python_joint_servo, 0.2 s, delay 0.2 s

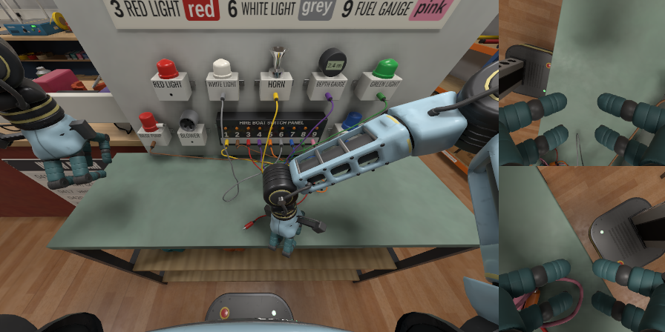R joints 118 21 -127 126 -71 69 119, 294 -113 17, -15 -24 -96, -87 50 0, 18, tips 19 -17 109, 19 17 109, -19 17 109, -19 -17 109. L joints 122 80 -95 120 -71 110 59, 362 328 221, 0 0 -100, 96 27 0, 25, tips 19 21 109, 19 -21 109, -19 -21 109, -19 21 109. Torso joints 644. Base. Head 0 48. Camera 132 1 502, 67 0 -74, 0 -100 0
right.servo_j([2.060, 0.360, -2.216, 2.195, -1.246, 1.197, 2.070])
right.gripper.move(0.018)
right.move_thumb(0.019, -0.017, 0.109)
right.move_index(0.019, 0.017, 0.109)
right.move_middle(-0.019, 0.017, 0.109)
right.move_ring(-0.019, -0.017, 0.109)
left.servo_j([2.135, 1.396, -1.663, 2.097, -1.241, 1.915, 1.026])
left.gripper.move(0.025)
left.move_thumb(0.019, 0.021, 0.109)
left.move_index(0.019, -0.021, 0.109)
left.move_middle(-0.019, -0.021, 0.109)
left.move_ring(-0.019, 0.021, 0.109)
torso.move(0.644)
base.move(0.000, 0.000, 0.000)
head.move(-0.001, 0.838)

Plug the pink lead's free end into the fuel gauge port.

right.servo_j([2.036, 0.345, -2.232, 2.176, -1.271, 1.178, 2.074])
right.gripper.move(0.008)
right.move_thumb(0.019, -0.012, 0.109)
right.move_index(0.019, 0.012, 0.109)
right.move_middle(-0.019, 0.012, 0.109)
right.move_ring(-0.019, -0.012, 0.109)
left.servo_j([2.135, 1.395, -1.663, 2.096, -1.241, 1.915, 1.026])
left.gripper.move(0.026)
left.move_thumb(0.019, 0.022, 0.109)
head.move(-0.003, 0.837)
